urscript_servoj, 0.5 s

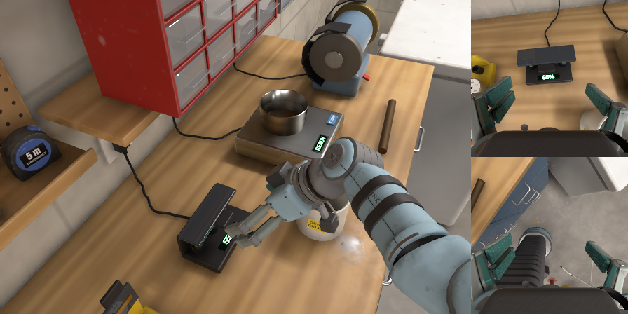R joints 70 0 45 0 -115 0, 553 -211 246, 0 0 -100, 0 -100 0, 120. L joints -13 67 98 29 -59 61, 377 580 124, 44 45 -77, 66 -75 -6, 120. Torso joints 488. Camera -6 710 653, 69 -19 -70, -31 -95 -5
servoj([1.2171, 0.0000, 0.7909, 0.0007, -2.0087, 0.0011]) # right
rq_move(0) # right
servoj([-0.2349, 1.1610, 1.7138, 0.5019, -1.0367, 1.0632]) # left
rq_move(0) # left
set_torso([0.488])

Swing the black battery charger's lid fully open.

servoj([1.2177, -0.0005, 0.7880, -0.0001, -2.0067, 0.0011]) # right
servoj([-0.2621, 1.0357, 1.7168, 0.2715, -0.9800, 1.2028]) # left
